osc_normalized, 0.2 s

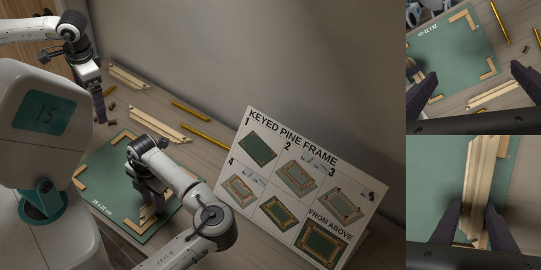R 347 88 882, 4 2 -100, 32 -95 0, 41. L 301 322 1118, 0 0 -100, 0 100 0, 128. Base. Camera 56 -652 2071, 35 56 -75, 84 -54 -1

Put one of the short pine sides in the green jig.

[0.005, 0.000, -0.018, -0.007, 0.041, -0.001, 0.51, 0.000, 0.000, 0.000, 0.000, 0.000, 0.000, -1.00, 0.000, 0.000, 0.000]
